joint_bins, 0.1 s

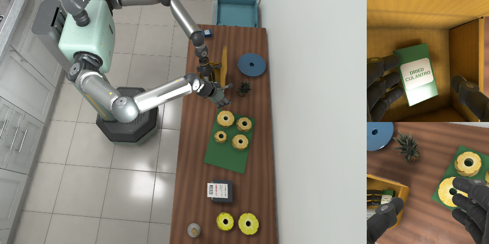R joints 118 43 -116 83 -50 14 -150, 736 -239 257, 49 29 -82, 33 -93 -14, 62, tips 0 -40 145, 23 39 146, 0 39 146, -23 39 146. L joints 93 10 -110 70 -46 4 -122, 684 -45 44, 28 -34 -90, -13 -94 31, 64, tips 0 39 145, 23 -44 146, 0 -43 146, -23 -40 146. Torso joints 677. Base. Camera 574 -806 1333, -3 36 -93, 100 5 -1

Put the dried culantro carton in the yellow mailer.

126 129 128 129 130 126 128 126 128 128 128 128 128 128 128 128 128 128 128 128 132 130 125 134 129 129 133 126 128 128 128 128 130 128 128 129 128 128 128 128 134 128 128 128
